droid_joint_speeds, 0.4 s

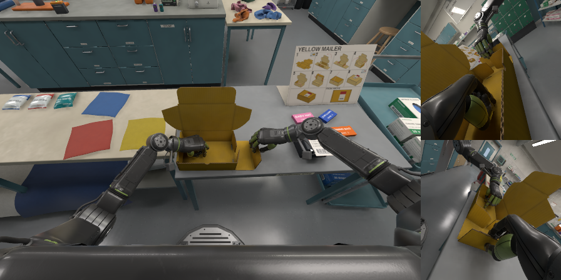R joints 38 53 -54 86 113 -55 -75, 455 -199 854, 5 27 -96, 18 95 27, 3, tips 15 38 123, 21 54 123, 4 57 124, -13 58 122, -27 62 110. L joints 19 20 -30 89 70 -58 -56, 455 30 815, 10 -32 -94, -28 90 -33, 0, tips 21 -44 80, 17 -49 125, 6 -43 74, -10 -40 66, -22 -38 60. Torso joints 471. Base. Head 0 54. Camera 92 -1 1431, 59 0 -81, 0 -100 0

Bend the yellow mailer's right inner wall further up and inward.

[0.49, -0.08, -0.38, 0.36, -0.79, -0.15, 1.03, 1.00, 0.000, 0.000, 0.000, 0.000, 0.000, 0.000, 0.000, 0.000, 0.000, 0.000, 0.000, 0.000, 0.000, 0.000, 0.000, 0.00, 0.00, 0.00, 0.00, 0.00, 0.00, 0.00, 1.00, 0.000, 0.000, 0.000, -0.001, 0.004, -0.001, 0.000, 0.000, 0.000, 0.000, 0.000, 0.000, 0.000, 0.000, 0.000, 0.000, 0.000, 0.000, 0.000, 0.00, 0.00]
